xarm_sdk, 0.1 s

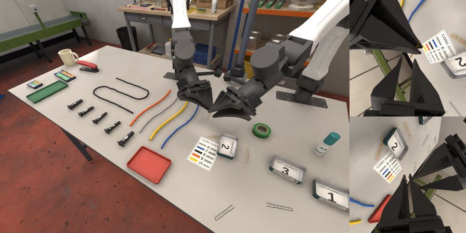R 404 -42 128, 54 58 -61, 14 66 74, 7. L 434 -28 139, 57 -57 -59, -13 64 -76, 22. Camera 817 27 494, -64 -32 -70, -40 91 -6
right.set_servo_cartesian([404.3, -41.6, 127.6, 129.6, 15.8, 149.9])
right.set_gripper_position(84)
left.set_servo_cartesian([434.4, -27.8, 138.8, -127.8, 16.8, -147.8])
left.set_gripper_position(249)

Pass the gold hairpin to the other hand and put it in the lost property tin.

right.set_servo_cartesian([404.9, -41.3, 127.9, 129.6, 15.8, 149.9])
right.set_gripper_position(65)
left.set_servo_cartesian([420.8, -11.0, 155.3, -126.8, 17.2, -146.8])
